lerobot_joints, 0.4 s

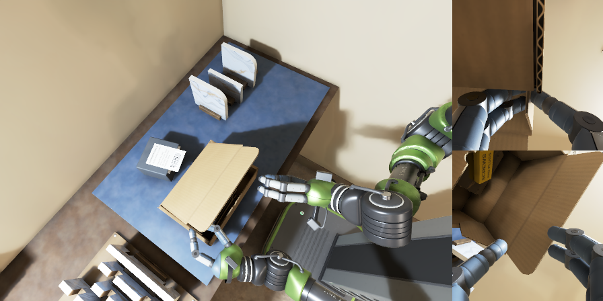R joints -73 -11 127 -49 -107 20, 373 67 257, 94 23 -23, 5 60 80, 46, tips 0 -32 146, 12 31 146, -12 31 147. L joints -1 -26 94 -135 -45 48, 479 247 147, 97 -19 15, 17 98 12, 0, tips 0 10 144, 12 -6 145, -12 -5 145. Torso joints 702. Base. Camera 358 244 795, 24 -33 -91, -85 -52 -4
{"right_j1.pos": -72.8, "right_j2.pos": -10.9, "right_j3.pos": 127.0, "right_j4.pos": -49.2, "right_j5.pos": -107.4, "right_j6.pos": 20.1, "right_grip.pos": 36, "right_thumb_x.pos": 0.0, "right_thumb_y.pos": -32.2, "right_thumb_z.pos": 145.9, "right_index_x.pos": 11.5, "right_index_y.pos": 30.7, "right_index_z.pos": 146.5, "right_middle_x.pos": -11.5, "right_middle_y.pos": 30.6, "right_middle_z.pos": 146.6, "left_j1.pos": -0.7, "left_j2.pos": -26.2, "left_j3.pos": 93.8, "left_j4.pos": -135.3, "left_j5.pos": -44.7, "left_j6.pos": 48.5, "left_grip.pos": 0, "left_thumb_x.pos": 0.0, "left_thumb_y.pos": 10.0, "left_thumb_z.pos": 144.3, "left_index_x.pos": 11.5, "left_index_y.pos": -5.6, "left_index_z.pos": 144.8, "left_middle_x.pos": -11.5, "left_middle_y.pos": -4.7, "left_middle_z.pos": 145.2, "t1.pos": 701.9, "forward.pos": 0.0, "left.pos": 0.0, "turn_left.pos": 0.0}

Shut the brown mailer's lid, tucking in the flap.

{"right_j1.pos": -64.4, "right_j2.pos": -7.2, "right_j3.pos": 131.8, "right_j4.pos": -28.0, "right_j5.pos": -102.9, "right_j6.pos": 31.9, "right_grip.pos": 37, "right_thumb_x.pos": 0.0, "right_thumb_y.pos": -32.2, "right_thumb_z.pos": 145.9, "right_index_x.pos": 11.5, "right_index_y.pos": 30.8, "right_index_z.pos": 146.4, "right_middle_x.pos": -11.5, "right_middle_y.pos": 30.8, "right_middle_z.pos": 146.5, "left_j1.pos": -0.7, "left_j2.pos": -26.0, "left_j3.pos": 93.6, "left_j4.pos": -135.1, "left_j5.pos": -44.9, "left_j6.pos": 47.9, "left_grip.pos": 0, "left_thumb_x.pos": 0.0, "left_thumb_y.pos": -2.7, "left_thumb_z.pos": 138.9, "left_index_x.pos": 11.5, "left_index_y.pos": 10.7, "left_index_z.pos": 135.5, "left_middle_x.pos": -11.5, "left_middle_y.pos": -2.6, "left_middle_z.pos": 144.2, "t1.pos": 701.9, "forward.pos": -0.1, "left.pos": -0.1, "turn_left.pos": 0.0}
